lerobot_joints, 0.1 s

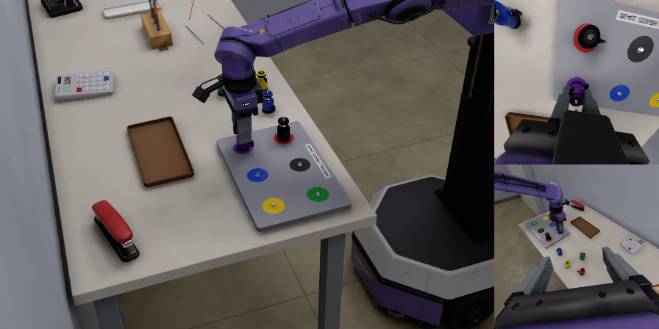R joints 125 76 70 127 86 47 -18, 509 -160 310, 58 59 -55, 79 -59 19, 94. L joints 99 2 31 33 -9 -83 -141, 676 168 55, 0 0 -100, 1 100 0, 27. Torso joints 770. Camera 982 1302 946, -20 -74 -64, -95 30 -5
{"right_j1.pos": 125.0, "right_j2.pos": 76.2, "right_j3.pos": 69.9, "right_j4.pos": 127.2, "right_j5.pos": 86.4, "right_j6.pos": 46.7, "right_j7.pos": -18.3, "right_grip.pos": 100, "left_j1.pos": 98.7, "left_j2.pos": 1.8, "left_j3.pos": 30.9, "left_j4.pos": 33.4, "left_j5.pos": -9.1, "left_j6.pos": -82.9, "left_j7.pos": -140.9, "left_grip.pos": 29, "t1.pos": 769.6}

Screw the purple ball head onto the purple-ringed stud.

{"right_j1.pos": 125.0, "right_j2.pos": 76.2, "right_j3.pos": 69.9, "right_j4.pos": 127.2, "right_j5.pos": 86.4, "right_j6.pos": 46.7, "right_j7.pos": -18.3, "right_grip.pos": 100, "left_j1.pos": 98.9, "left_j2.pos": 1.4, "left_j3.pos": 29.7, "left_j4.pos": 33.3, "left_j5.pos": -7.8, "left_j6.pos": -82.8, "left_j7.pos": -132.8, "left_grip.pos": 41, "t1.pos": 769.6}
